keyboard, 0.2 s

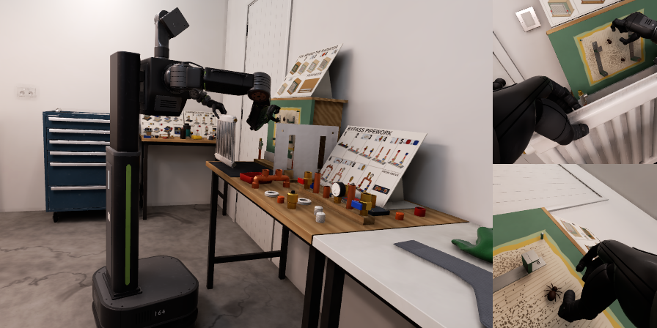R 174 8 1763, 79 24 56, -5 -89 46, 20, tips 13 17 90, 14 62 92, 5 37 62, -8 34 56, -18 33 50. L -143 39 1899, 35 89 -30, -91 24 -34, 17, tips 13 -24 104, 18 -54 105, 3 -54 105, -11 -53 102, -24 -54 91. Base. Camera 1078, 1 16 99, 100 -7 0

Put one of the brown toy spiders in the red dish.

R> d15 f10 w9 l5 x1 L> x15 thumb 0 -2 -1 little 0 -1 0
